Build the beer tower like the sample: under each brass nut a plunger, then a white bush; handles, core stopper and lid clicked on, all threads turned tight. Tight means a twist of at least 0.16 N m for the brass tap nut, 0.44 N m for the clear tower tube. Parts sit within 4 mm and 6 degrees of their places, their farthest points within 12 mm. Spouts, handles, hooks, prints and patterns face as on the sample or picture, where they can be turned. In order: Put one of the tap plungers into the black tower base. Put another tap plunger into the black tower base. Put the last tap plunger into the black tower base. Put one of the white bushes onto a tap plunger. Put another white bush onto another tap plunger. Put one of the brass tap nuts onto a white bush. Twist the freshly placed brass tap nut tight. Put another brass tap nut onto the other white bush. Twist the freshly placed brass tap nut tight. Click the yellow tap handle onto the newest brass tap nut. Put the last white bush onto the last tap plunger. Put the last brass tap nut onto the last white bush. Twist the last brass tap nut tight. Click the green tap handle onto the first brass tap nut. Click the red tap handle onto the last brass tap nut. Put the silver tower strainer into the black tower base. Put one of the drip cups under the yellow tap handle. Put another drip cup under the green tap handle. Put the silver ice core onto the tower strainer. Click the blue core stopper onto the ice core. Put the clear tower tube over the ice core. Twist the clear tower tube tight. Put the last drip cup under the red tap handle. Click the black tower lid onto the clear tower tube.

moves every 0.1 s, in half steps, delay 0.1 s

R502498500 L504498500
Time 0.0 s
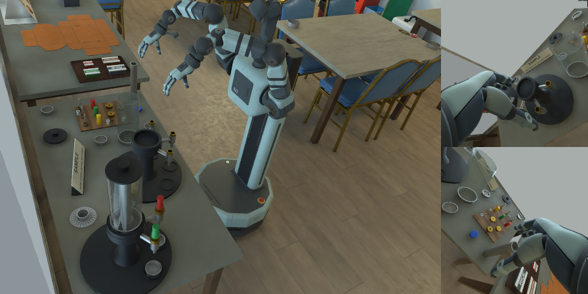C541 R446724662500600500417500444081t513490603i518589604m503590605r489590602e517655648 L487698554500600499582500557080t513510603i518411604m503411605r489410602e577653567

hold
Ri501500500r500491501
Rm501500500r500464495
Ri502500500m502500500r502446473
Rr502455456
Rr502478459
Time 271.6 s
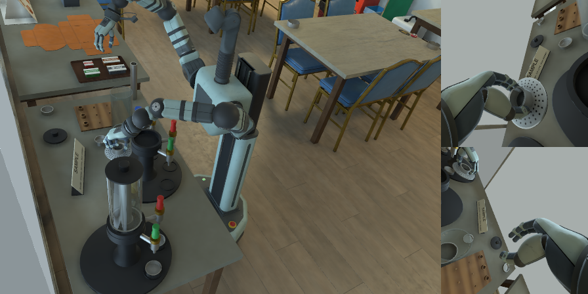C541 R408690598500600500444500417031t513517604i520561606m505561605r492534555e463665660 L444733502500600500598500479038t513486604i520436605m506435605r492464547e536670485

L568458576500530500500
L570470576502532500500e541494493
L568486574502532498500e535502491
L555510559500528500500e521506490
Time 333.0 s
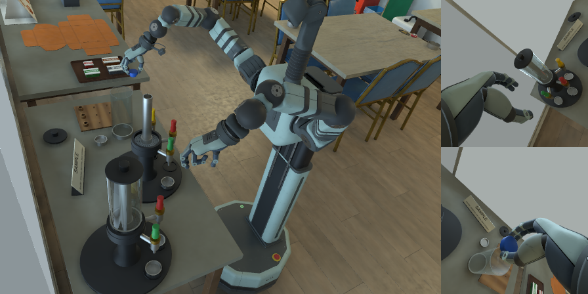C541 R443696569500600500407500462031t513518604i520561605m505562605r492536547e511651624 L514661415500600500599500513055t513495604i520427605m506427606r492466555e601626444

R542454405500494500500e491452443
R546458406500492500500
R548464406500492500500
R550470404500492500500e506450434
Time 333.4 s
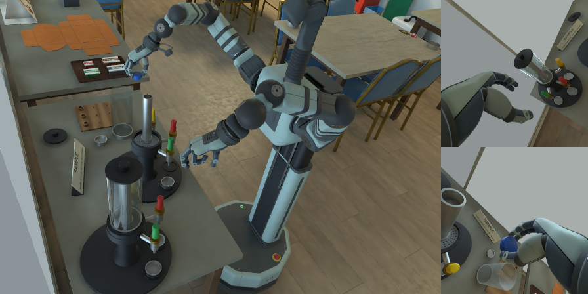C541 R451687549500600500409500458031t513518604i520561605m505562605r492536547e510641612 L514661415500600500599500513055t513495604i520427605m506427606r492466555e601626444

R552476406500492500500
R551482414498492500500
R546490430498492500500
R530504456
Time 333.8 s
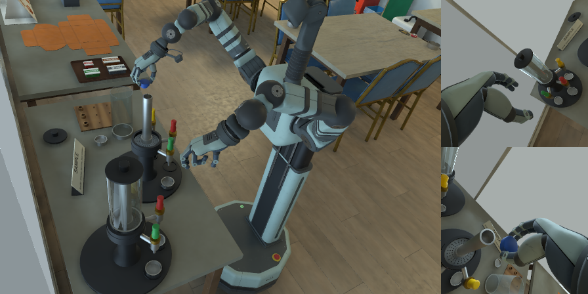C541 R461683530500600500412500453031t513518604i520561605m505562605r492536547e511633601 L514661415500600500599500513055t513495604i520427605m506427606r492466555e601626444

R514516481
R504516496
hold
hold
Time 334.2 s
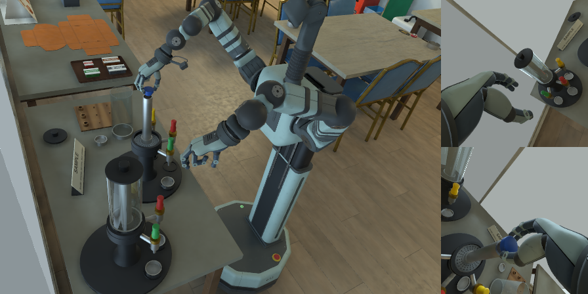C541 R463685525500600500412500452031t513518604i520561605m505562605r492536547e511633599 L514661415500600500599500513055t513495604i520427605m506427606r492466555e601626444

hold
hold
hold
R502500502
R502500504
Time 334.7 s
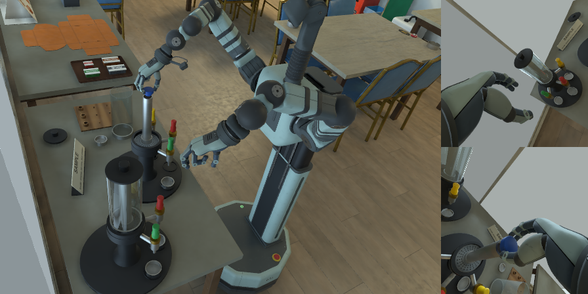C541 R463685525500600500413500452031t513518604i520561605m505562605r492536547e511633599 L514661415500600500599500513055t513495604i520427605m506427606r492466555e601626444

R502500504
hold
hold
R502502500500500502500
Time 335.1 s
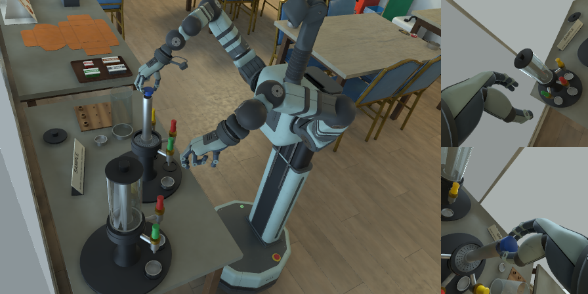C541 R463685526500600500413500452031t513518604i520561605m505562605r492536547e511633599 L514661415500600500599500513055t513495604i520427605m506427606r492466555e601626444

R500506500500500504500
R500508500
R500506500
R502506502
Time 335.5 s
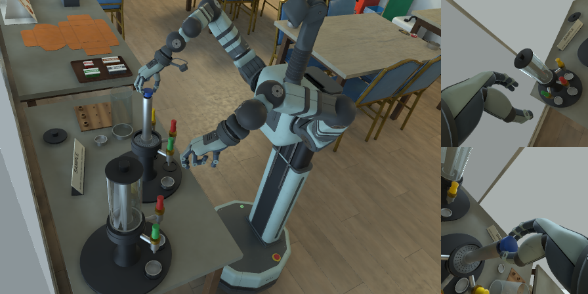C541 R463687525498600500413498452031t513518604i520561605m505562605r492536547e510634599 L514661415500600500599500513055t513495604i520427605m506427606r492466555e601626444

R504508502
R504508502
R502506502
hold
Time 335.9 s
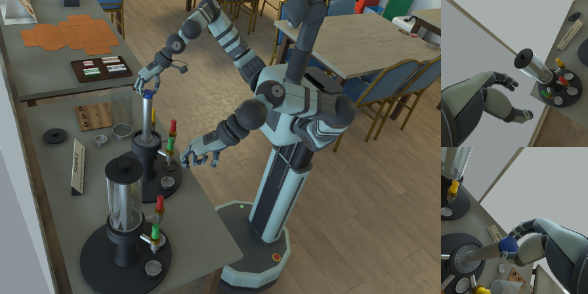C541 R463688526498600500413498452031t513518604i520561605m505562605r492536547e510634600 L514661415500600500599500513055t513495604i520427605m506427606r492466555e601626444

hold
R502500500
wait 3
R502508502t501515497i499493499m500491497
R504516502t502519495i499490498m500489496
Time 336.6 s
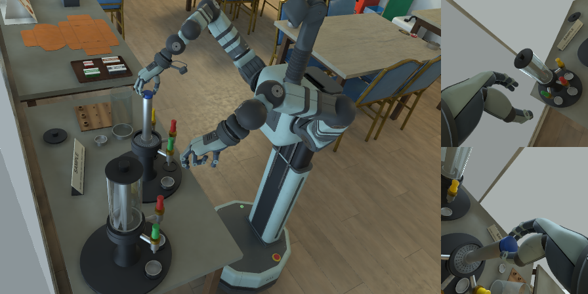C541 R463689525498600500413498452031t513518604i520560605m505562605r492536547e509635600 L514661415500600500599500513055t513495604i520427605m506427606r492466555e601626444

R504520502t502520495
R502522502t502522494i498490498m500489497
R500526504t502524493i498489497m500488496
R500528504t503527492i498487497m499486496
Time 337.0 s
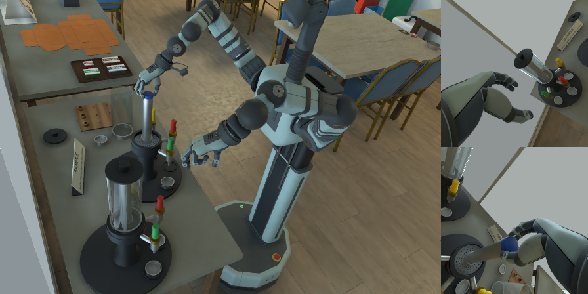C541 R463690525497600499413497451030t513518604i520560605m506561604r492536547e509635600 L515661415500600500599500513055t513495604i520427605m506427606r492466555e601626444

Rt502528490
Rm499487497
R499518508
R499510506
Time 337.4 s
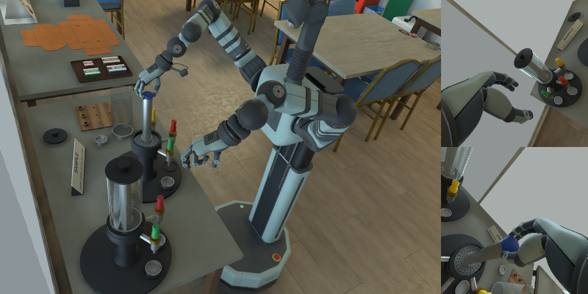C541 R463690525497600498413497451029t512519604i520560605m504562604r492536547e509635600 L515661415500600500599500513055t513495604i520427605m506427606r492466555e600626444

R499506506
R500502504
R502502504
hold
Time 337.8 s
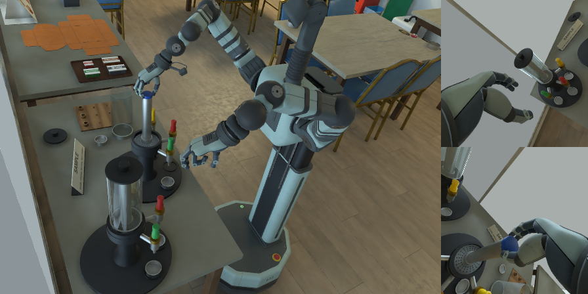C541 R463690525498600499413498452029t512519604i520560605m504562605r492536547e509635600 L514661415500600500599500513055t513495604i520427605m506427606r492466555e600626444

hold
R504498504
R502494502
Rt502524493i499487497m500487496
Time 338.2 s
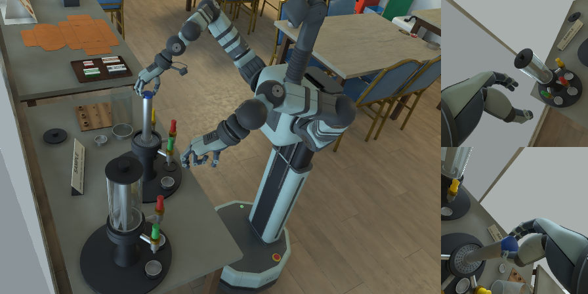C541 R463690525498600500413498452029t512519604i520560605m504562605r492536547e510635600 L514661415500600500599500513055t513495604i520427605m506427606r492466555e601626444

Rt502519495i499490498m501489497
hold
Rm500490497
hold
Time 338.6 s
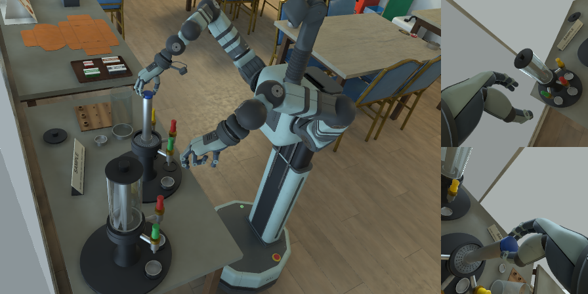C541 R463689525498600500413498452030t512518604i520560605m505562605r492536547e510634600 L514661415500600500599500513055t513495604i520427605m506427606r492466555e601626444

R502496502
R502494502
R502492502
R502490502
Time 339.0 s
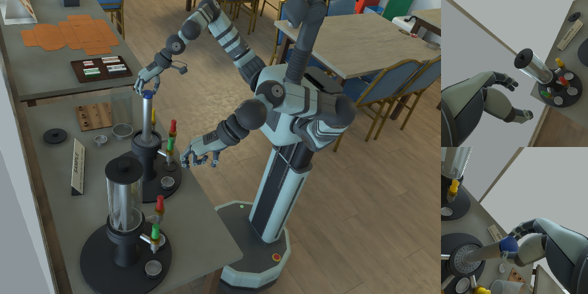C541 R463688526498600500413498452030t512518604i520560605m505562605r492536547e510634600 L514661415500600500599500513055t513495604i520427605m506427606r492466555e601626444

hold
hold
hold
R502506500t502522493i499490497m500489496
R504512500t503523493i499489497
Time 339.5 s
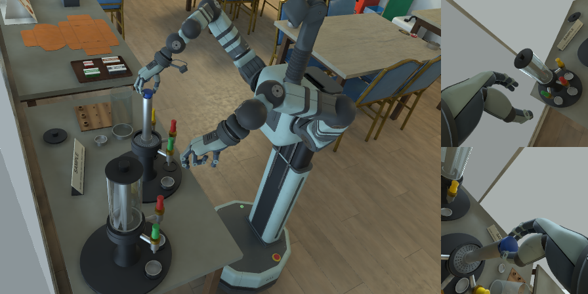C541 R463688526498600500413498452030t512518604i520560605m505562605r492536547e510634600 L514661415500600500599500513055t513495604i520427605m506427606r492466555e601626444

R504516502
R502516502
R502518502
R502522504t502526492i498488497m500488496
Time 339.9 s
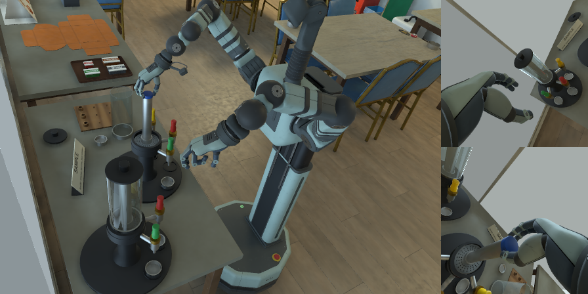C541 R463690525498600499413498451029t513518604i520560605m505561605r492536547e509635600 L514661415500600500599500513055t513495604i520427605m506427606r492466555e601626444

R500526504t503529490i498486497m500486496
R500530504t503531488i498485496m500484495
Ri498484496
hold
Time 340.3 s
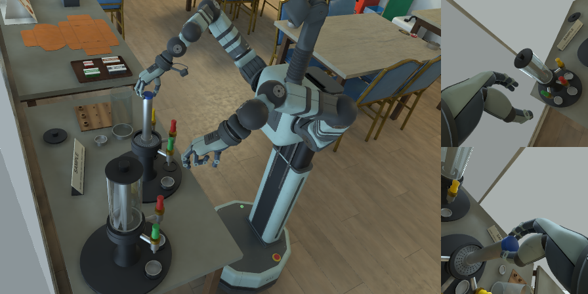C541 R463691525497600498413496451029t513519604i520560605m505562604r492536547e509635600 L515661415500600500599500513055t513495604i520427605m506427606r492466555e600626444

R498520506
R499510506
R499506506e494506499
R499502506
